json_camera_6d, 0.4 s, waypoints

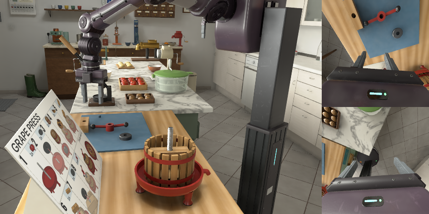R 289 -417 1649, -2 95 31, 76 -18 63, 110. L -264 -27 1094, -2 95 31, 98 9 -20, 55. Base. Camera 500, 3 -95 -31
{"right": {"position": [0.289, -0.417, 1.649], "rotation": [-0.651, -0.249, 0.717, 0.758, -0.184, 0.625], "gripper": 0.110}, "left": {"position": [-0.264, -0.027, 1.094], "rotation": [0.215, -0.298, 0.930, 0.976, 0.087, -0.198], "gripper": 0.055}, "base": [0.000, 0.000, 0.000]}

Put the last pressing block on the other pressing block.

{"right": {"position": [0.289, -0.417, 1.650], "rotation": [-0.651, -0.249, 0.717, 0.759, -0.182, 0.626], "gripper": 0.110}, "left": {"position": [-0.339, 0.000, 1.235], "rotation": [-0.187, -0.311, 0.932, 0.982, -0.034, 0.186], "gripper": 0.055}, "base": [0.000, 0.000, 0.000]}
